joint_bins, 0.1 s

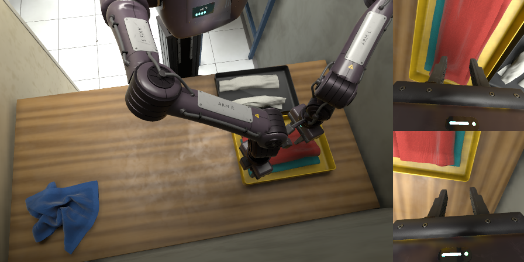R joints 98 10 -118 78 -63 8 69, 553 -36 146, 11 0 -99, 99 -1 11, 40. L joints 95 34 -112 93 -67 0 59, 516 158 146, 7 -3 -100, -100 0 -7, 41. Torso joints 805. Base. Camera 625 -297 1012, -28 17 -94, 42 91 3

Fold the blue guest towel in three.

128 129 128 128 128 128 128 93 128 127 128 128 128 128 128 94 128 127 115 125
